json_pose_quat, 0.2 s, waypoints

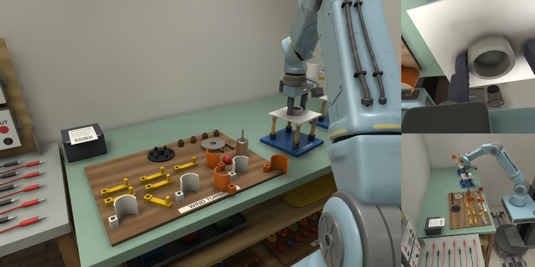R 519 -339 124, 1 -2 -100, 14 -99 2, 58. Base. Camera -38 291 417, 80 -43 -42, -48 -87 -3
{"arm": {"position": [0.519, -0.339, 0.124], "rotation": [0.009, 0.997, 0.071, 0.003], "gripper": 0.058}, "base": [0.000, 0.000, 0.000]}

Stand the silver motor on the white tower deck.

{"arm": {"position": [0.519, -0.337, 0.135]}}
